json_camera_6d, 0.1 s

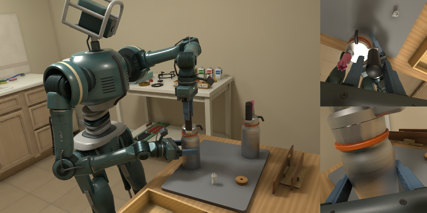R 130 168 1118, 96 -2 29, 28 28 -92, 74. L 108 33 1031, 7 95 31, -39 31 -87, 36. Base. Camera 631, -9 -94 -32
{"right": {"position": [0.130, 0.168, 1.118], "rotation": [0.064, -0.959, -0.276, 0.283, 0.283, -0.916], "gripper": 0.074}, "left": {"position": [0.108, 0.033, 1.031], "rotation": [0.918, 0.063, -0.392, -0.392, 0.309, -0.867], "gripper": 0.036}, "base": [0.000, 0.000, 0.000]}

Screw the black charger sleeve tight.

{"right": {"position": [0.130, 0.168, 1.118], "rotation": [0.070, -0.959, -0.276, 0.284, 0.284, -0.916], "gripper": 0.066}, "left": {"position": [0.108, 0.033, 1.032], "rotation": [0.993, -0.095, 0.073, 0.099, 0.299, -0.949], "gripper": 0.036}, "base": [0.000, 0.000, 0.000]}
